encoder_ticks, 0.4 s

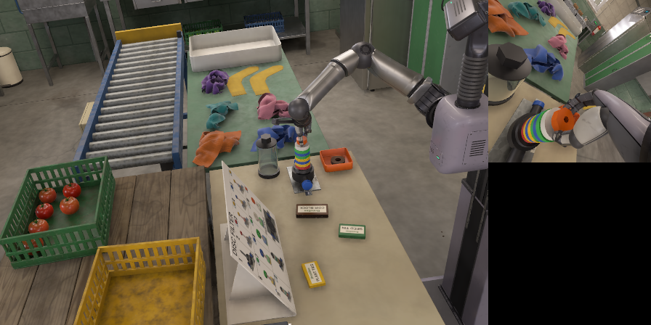R joints 129 35 36 89 -76 -97 146, 491 -277 177, 0 1 -100, -36 -93 -1, 36, tips 10 13 105, 20 62 105, 5 62 105, -8 36 48. Torso joints 771. Base. Camera 750 1170 1093, -2 -83 -56, -99 10 -10
3519,2447,2461,3066,1180,949,3711,36,10,13,105,20,62,105,5,62,105,-8,36,48,771,0,0,2048

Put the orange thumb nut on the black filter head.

3463,2279,2237,2763,1660,886,3992,17,14,25,103,19,58,104,5,58,104,-8,35,52,772,0,0,2048
